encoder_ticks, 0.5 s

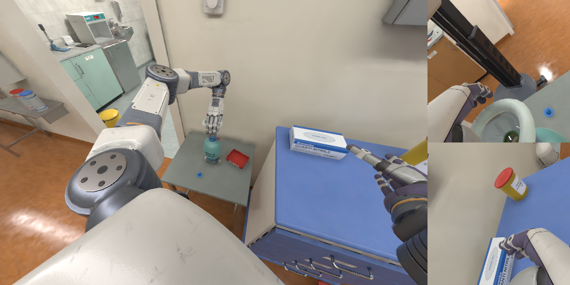R joints 96 43 -93 143 -156 86 11, 499 -48 1274, 64 75 -19, 68 -66 -33, 96, tips 15 -12 123, 21 106 124, 4 106 125, -13 107 122, -28 104 102. L joints 91 54 -112 52 122 -107 -151, 499 479 1042, 0 -1 -100, 85 53 0, 96, tips 15 28 114, 21 -121 115, 4 -121 116, -13 -122 112, -28 -116 93. Torso joints 821. Base. Head 46 48. Camera 105 56 1531, 46 49 -74, 72 -69 0
3143,2533,985,3669,268,3031,2175,96,15,-12,123,21,106,124,4,106,125,-13,107,122,-28,104,102,3089,2657,774,2644,3433,832,328,96,15,28,114,21,-121,115,4,-121,116,-13,-122,112,-28,-116,93,821,0,0,2048,2576,2590

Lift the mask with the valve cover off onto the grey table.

3143,2533,985,3670,269,3031,2175,96,15,-12,123,21,106,124,4,106,125,-13,107,122,-28,104,102,3087,2656,775,2642,3432,832,331,96,15,16,121,21,-107,123,4,-108,125,-13,-110,120,-28,-104,102,821,0,0,2048,2574,2589
